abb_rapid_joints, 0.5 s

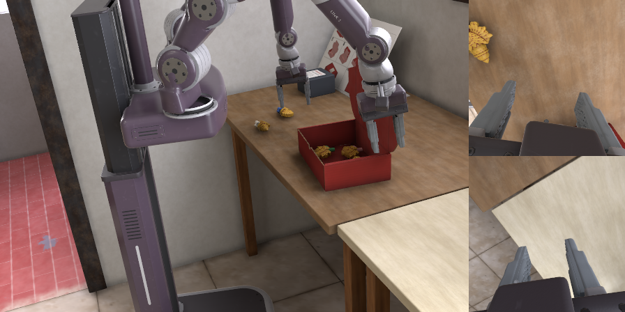R joints 21 33 14 94 5 31 -111, 486 -342 221, 13 -1 -99, 99 -7 13, 45. L joints 16 49 -1 127 -16 1 80, 384 284 110, 7 2 -100, 98 -18 6, 76. Torso joints 773. Base. Camera 122 -1425 754, 2 90 -43, 99 -8 -11
T_ROB_R: MoveAbsJ [21.0,32.9,13.9,94.5,4.7,31.4,-110.7], vmax, fine, tool0;
T_ROB_R: g_MoveTo 45.1;
T_ROB_L: MoveAbsJ [16.4,49.1,-0.7,126.6,-16.4,1.0,79.9], vmax, fine, tool0;
T_ROB_L: g_MoveTo 75.7;
Set_torso [773.2];
Set_base [0.0,0.0,0.0];

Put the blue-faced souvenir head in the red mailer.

T_ROB_R: MoveAbsJ [21.0,32.9,13.9,94.5,4.6,31.4,-110.5], vmax, fine, tool0;
T_ROB_L: MoveAbsJ [30.2,51.5,5.7,113.4,-24.0,6.6,94.4], vmax, fine, tool0;
